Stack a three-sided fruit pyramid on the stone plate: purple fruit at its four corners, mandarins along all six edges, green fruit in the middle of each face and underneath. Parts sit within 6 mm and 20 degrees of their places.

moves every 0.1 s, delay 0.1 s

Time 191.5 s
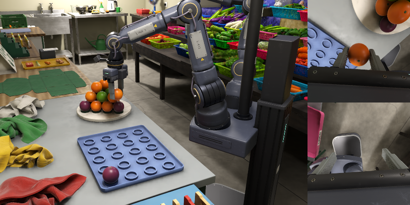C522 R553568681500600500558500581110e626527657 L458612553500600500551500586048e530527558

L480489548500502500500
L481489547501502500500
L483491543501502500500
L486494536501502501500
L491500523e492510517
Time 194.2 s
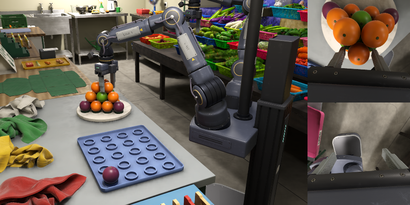C522 R553568681500600500558500581110e626527657 L445618583500600500555500584064e520537576

hold
hold
L501497499
L501494499
L501488498
L501481497
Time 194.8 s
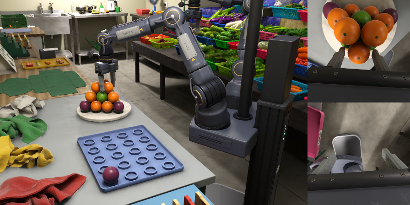C522 R553568681500600500558500581110e626527657 L445615583500600500555500584064e521536575

L501469493
L502459486499499500500
L505457474500497500500e508490485
L507463462500497500500
L508476453500497500500
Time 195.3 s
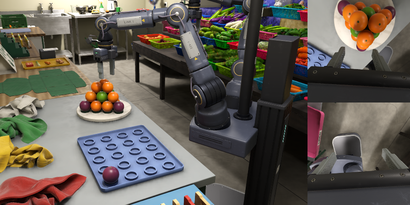C522 R553568681500600500558500581110e626527657 L447596572500600500552500585064e525531567

L509489447
L510500444500497500500
L509507445500497500500
L509512444500497499500
L509515445499497500500e500499482
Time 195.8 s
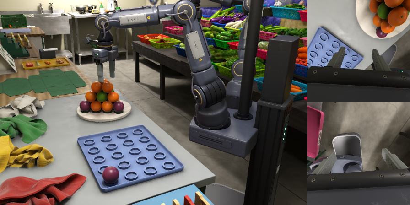C522 R553568681500600500558500581110e626527657 L451596544500600501548499588064e528527552

L510517446499497500500e499500484
L509517448500498500500e496501485
L509517448500497500500
L509517448500497500500
L509517447499497500500
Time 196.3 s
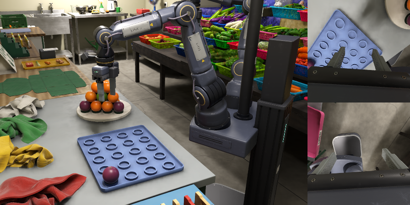C522 R553568681500600500558500581110e626527657 L456606515500600501543499590064e525528544

L508517447499497501500
L509517448
L509517447500498500500
L509517447500497500500
L509517447499497500500
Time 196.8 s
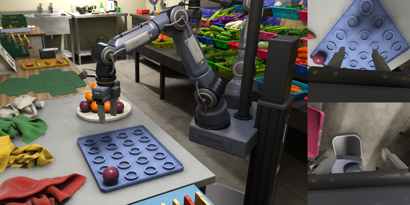C522 R553568681500600500558500581110e626527657 L459616487500600501539499592064e515534537

L510518445499497500500e473522482
L510517447500497501500e474525479
L510517446500497501500
L509516448499497500500
L509516452499497500500
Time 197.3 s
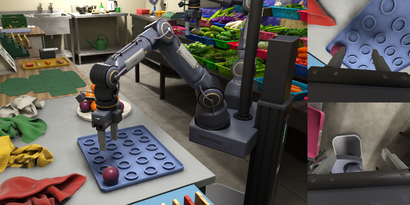C522 R553568681500600500558500581110e625527657 L464625458500600500534500594064e501548524

L508513460
L507509471500498501500
L504505483
L502501493
hold
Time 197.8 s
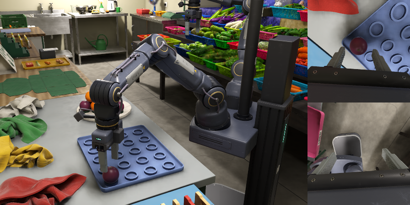C522 R553568681500600500558500581110e625527657 L466630445500600500532500595064e498556514

hold
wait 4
L501498501
hold
hold
hold
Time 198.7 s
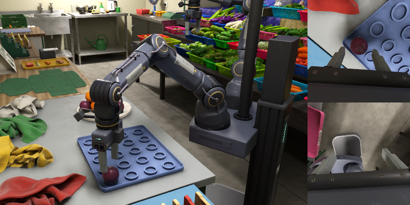C522 R553568681500600500558500581110e625527657 L466630445500600500532500595064e498556514

L501508501
L501517501
L501524500
L502525500500500500497
L502518501
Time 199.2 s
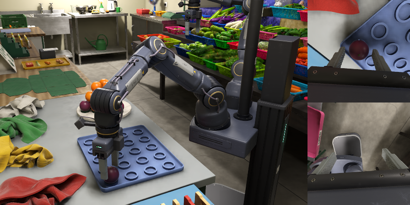C522 R553568681500600500558500581110e625527657 L466640445500600500532500595064e496559513

L501509500
L501503500
hold
L501498501500500500497
hold
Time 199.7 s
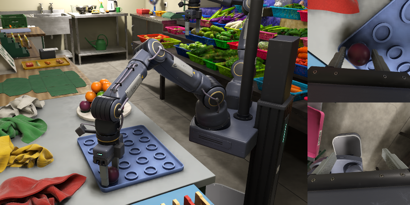C522 R553568681500600500558500581110e625527657 L466642445500600500532500595058e496560513

L501499500500500500497
hold
L501499500500500500497
hold
L501499500499500500497
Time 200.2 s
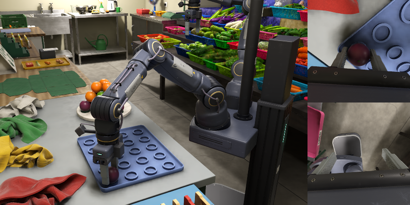C522 R553568681500600500558500581110e625527657 L466642445500600500532500595052e496560513

hold
L502498501500500501497
L502498500
L502499500500500500497
hold
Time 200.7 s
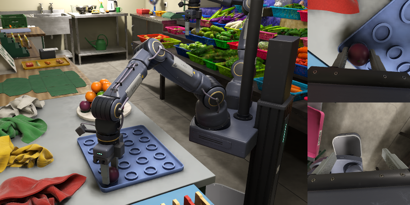C522 R553568681500600500558500581110e625527657 L466642445500600500532500595049e496560513

L501499501500500500497
hold
L501496500500500500497
L501493501
L501488502
L499483505e501494506
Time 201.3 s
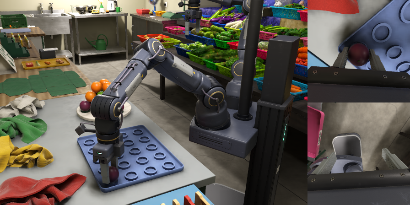C522 R553568680500600500558500581110e625527657 L466641445500600500532500595048e496559514

L495475515500500500497e503487514
L490471528e506480521
L487474539e508478527
L484480547e508478531
L484485550e509480531
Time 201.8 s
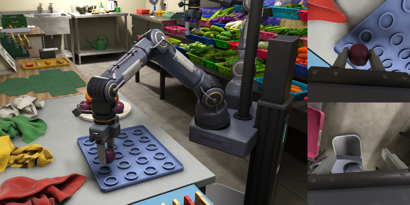C522 R553568681500600500558500581110e625527657 L461629459500600500532500595048e500549526

L485486551e511481529
L485486551e512483527
L486485551e512485525
L487486551e513487523
L487485552e513488523
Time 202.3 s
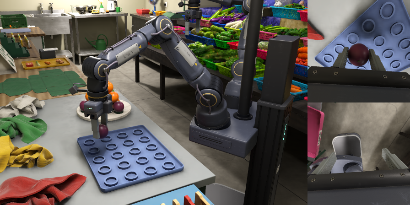C522 R553568681500600500558500581110e626527657 L452621486500600499532500595048e506540540

L488485553e512490522
L489486553e512491521
L490486552e511493520
L490485552e509495520
L491486552e508496520
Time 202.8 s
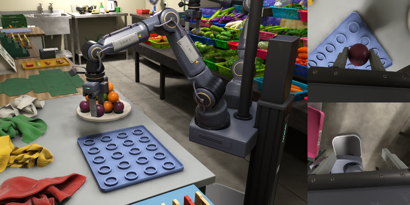C522 R553568681500600500558500581110e626527657 L445614514500600499532500595048e513535551

L492486553e508498521
L493486554e507499521
L494486553e506500520
L494485554e505501521
L495486553e504503521
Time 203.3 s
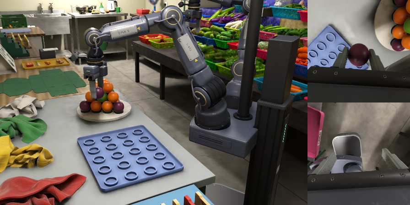C522 R553568681500600500558500581110e626527657 L441607543500600499532500595048e516535563

L496486553e503504521
L497486552e502505521
L498486553e501506521
L499486553e500508521
L500489547e499508518
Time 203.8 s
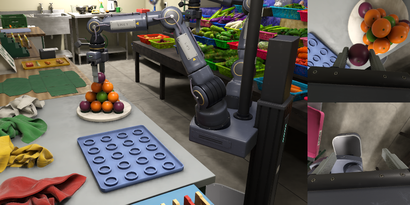C522 R553568681500600500558500581110e626527657 L439599572500600499532501595048e517537574

L500492539e498509516
L500498525
L501503515
L501503505
hold
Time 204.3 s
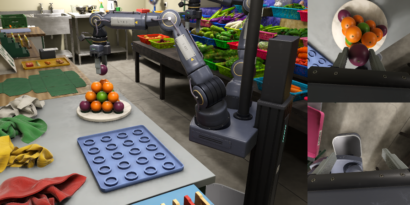C522 R553568681500600500558500581110e626527657 L439598587501600499532500595048e516540579

hold
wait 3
L501500498
hold
hold
hold
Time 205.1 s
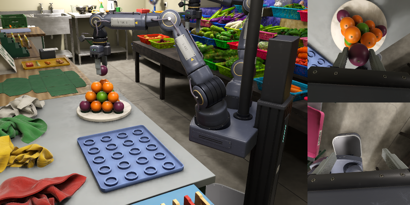C522 R553568681500600500558500581110e626527657 L439598587500600500532500595048e516540579

L500505499
L500512499
L501517500
L501518500
L501514499
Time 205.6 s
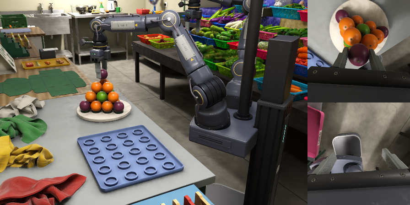C522 R553568681500600500558500581110e626527657 L438605587500600500532500595048e516541580

L501507499500500501516
L501502500
hold
hold
hold
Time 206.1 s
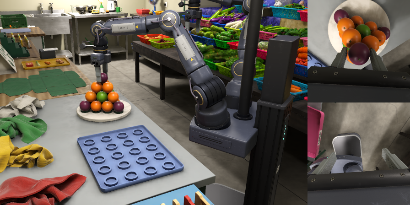C522 R553568681500600500558500581110e626527657 L438607587500600500532500595064e516541580

hold
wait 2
L501498499
L501494499
L501487499
L501479498
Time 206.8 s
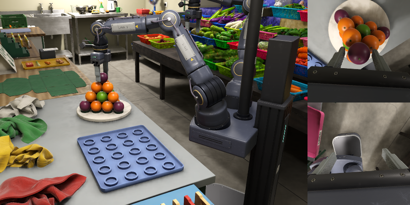C522 R553568681500600500558500581110e626527657 L439605587500600500532500595064e517540580

L502467495
L503457491e500496491
L507454483e502494488
L510459473e505490483
L514475462e511486479
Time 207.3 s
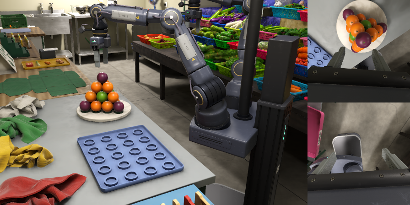C522 R553568681500600500558500581110e626527657 L441584580499600500532501595064e519537573

L517493454e516484478
L519508451
L519516451
L517517455
L515515461
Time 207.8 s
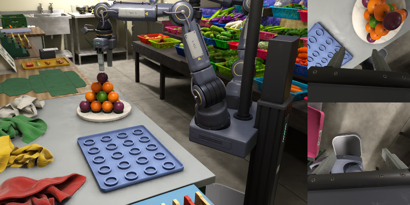C522 R553568681500600500558500581110e626527657 L450588555500600500532500595064e528528560

L511511472
L507506483
L504502492
hold
hold
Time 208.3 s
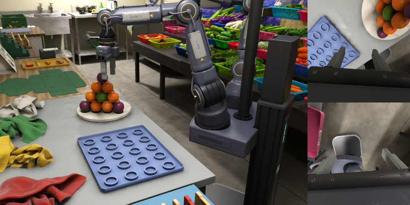C522 R553568681500600500558500581110e625527657 L453591547500600500532500595064e531527555

hold
hold
hold
L501499500
hold
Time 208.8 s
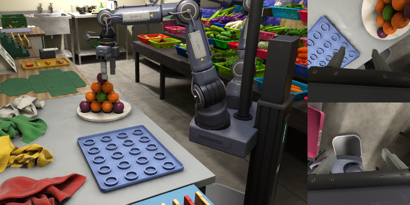C522 R553568681500600500558500581110e626527657 L453591547500600500532500595064e531527555

hold
